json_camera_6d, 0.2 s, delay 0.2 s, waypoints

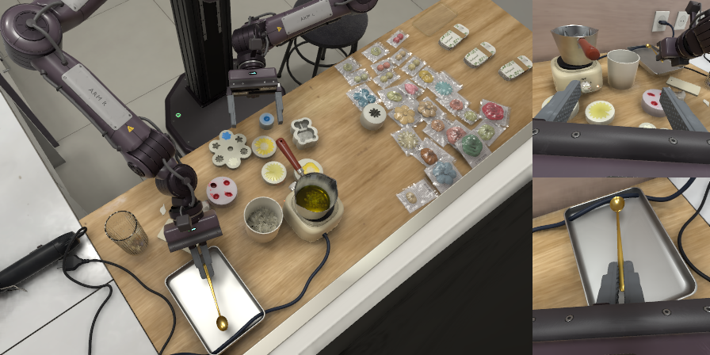R -128 200 884, 25 93 25, -94 30 -16, 6. L -21 -132 953, 10 96 -25, -99 8 -8, 96. Camera 937, 4 -42 -90
{"right": {"position": [-0.128, 0.200, 0.884], "rotation": [0.230, 0.195, -0.953, -0.939, 0.300, -0.165], "gripper": 0.006}, "left": {"position": [-0.021, -0.132, 0.953], "rotation": [0.057, -0.256, -0.965, -0.993, 0.084, -0.081], "gripper": 0.096}}

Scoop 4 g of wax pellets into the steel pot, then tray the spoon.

{"right": {"position": [-0.129, 0.208, 0.904], "rotation": [0.225, 0.187, -0.956, -0.940, 0.301, -0.162], "gripper": 0.000}, "left": {"position": [-0.022, -0.132, 0.953], "rotation": [0.059, -0.253, -0.966, -0.993, 0.083, -0.082], "gripper": 0.096}}
